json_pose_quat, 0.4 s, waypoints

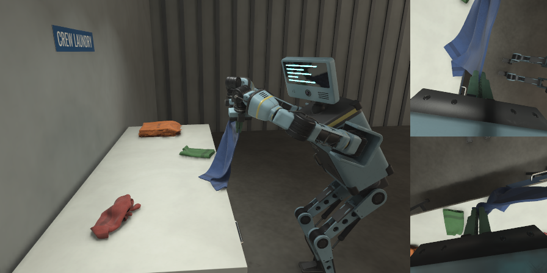R 586 -127 1108, 1 0 -100, 3 100 0, 5. L 587 88 1099, 0 -34 -94, -100 0 0, 4. Base. Camera 822 1443 1489, -4 -95 -29, -100 5 -2
{"right": {"position": [0.586, -0.127, 1.108], "rotation": [0.006, 0.014, 1.000, 0.000], "gripper": 0.005}, "left": {"position": [0.587, 0.088, 1.099], "rotation": [0.122, 0.697, -0.696, 0.123], "gripper": 0.004}, "base": [0.000, 0.000, 0.000]}

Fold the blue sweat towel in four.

{"right": {"rotation": [0.005, 0.013, 1.000, -0.001], "gripper": 0.004}, "left": {"position": [0.587, 0.089, 1.099], "rotation": [0.122, 0.696, -0.696, 0.123], "gripper": 0.006}, "base": [-0.003, -0.003, 0.000]}
